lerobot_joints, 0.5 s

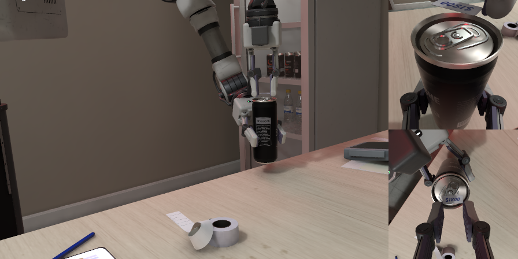R joints 111 -18 63 9 -47 -74, 665 -79 190, 0 0 -100, 100 -8 0, 25. L joints 85 -14 61 117 -53 22, 669 -72 84, 38 -84 -38, -91 -41 0, 50. Torso joints 773. Camera 706 -997 311, -20 96 -21, 98 19 -6
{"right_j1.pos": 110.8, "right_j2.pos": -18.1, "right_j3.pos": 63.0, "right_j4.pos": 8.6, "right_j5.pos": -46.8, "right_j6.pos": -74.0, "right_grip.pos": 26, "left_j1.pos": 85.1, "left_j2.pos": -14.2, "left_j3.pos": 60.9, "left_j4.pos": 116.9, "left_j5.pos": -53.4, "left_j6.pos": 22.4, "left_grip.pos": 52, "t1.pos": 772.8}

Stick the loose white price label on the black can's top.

{"right_j1.pos": 110.3, "right_j2.pos": -18.5, "right_j3.pos": 63.2, "right_j4.pos": 8.8, "right_j5.pos": -45.9, "right_j6.pos": -73.6, "right_grip.pos": 24, "left_j1.pos": 85.1, "left_j2.pos": -14.2, "left_j3.pos": 60.9, "left_j4.pos": 116.9, "left_j5.pos": -53.4, "left_j6.pos": 22.3, "left_grip.pos": 44, "t1.pos": 772.8}
